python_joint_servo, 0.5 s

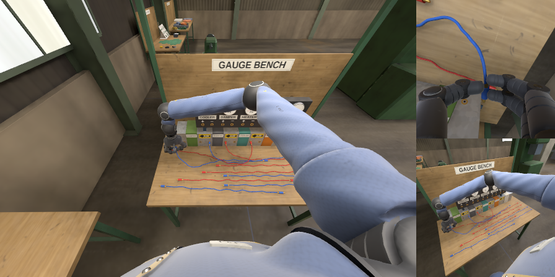R joints 81 9 -103 88 -72 -18 73, 760 126 112, 17 3 -99, -9 100 1, 4, tips 0 -14 158, 15 10 159, -15 14 160. Torso joints 918. Base. Camera 138 -14 883, 67 -9 -74, -14 -99 0
arm.servo_j([1.414, 0.160, -1.790, 1.542, -1.262, -0.316, 1.281])
arm.gripper.move(0.004)
arm.move_thumb(0.000, -0.014, 0.158)
arm.move_index(0.015, 0.010, 0.159)
arm.move_middle(-0.015, 0.014, 0.160)
torso.move(0.918)
base.move(0.000, 0.000, 0.000)

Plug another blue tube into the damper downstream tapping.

arm.servo_j([1.359, 0.163, -1.798, 1.405, -1.227, -0.338, 1.324])
arm.gripper.move(0.000)
arm.move_thumb(0.000, -0.009, 0.156)
arm.move_index(0.015, 0.008, 0.158)
arm.move_middle(-0.015, 0.007, 0.158)
